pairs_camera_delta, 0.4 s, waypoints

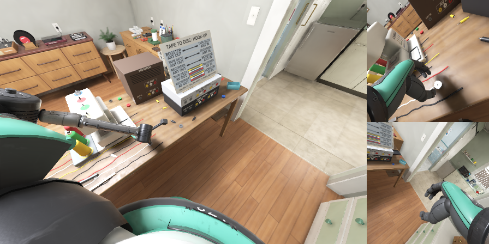R 476 9 109, 7 53 85, 33 -81 48, 44, tips 16 17 125, 24 76 125, 6 76 125, -10 40 66, -21 39 59. L -204 99 685, 1 63 78, 65 59 -48, 43, tips 15 -18 124, 24 -76 125, 6 -76 125, -10 -40 66, -22 -39 59. Base. Head 20 48. Camera 642, -2 -64 -77

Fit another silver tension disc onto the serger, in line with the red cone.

R: position x=+0 y=+1 z=+0 grip=+1 thumb thumb_x=+0 thumb_y=+0 thumb_z=+0 index index_x=+0 index_y=+0 index_z=+0 middle middle_x=+0 middle_y=+0 middle_z=+0 ring ring_x=+0 ring_y=+0 ring_z=-1 little little_x=+0 little_y=+0 little_z=+0 | L: position x=+5 y=+9 z=+19 grip=+1 thumb thumb_x=+0 thumb_y=-1 thumb_z=+0 index index_x=+0 index_y=+1 index_z=+0 middle middle_x=+0 middle_y=+1 middle_z=+0 ring ring_x=+0 ring_y=+0 ring_z=-1 little little_x=+1 little_y=+1 little_z=-1 | base forward=+0 left=+0 turn_left=+0.0 | head pan=-0.3 tilt=-0.1
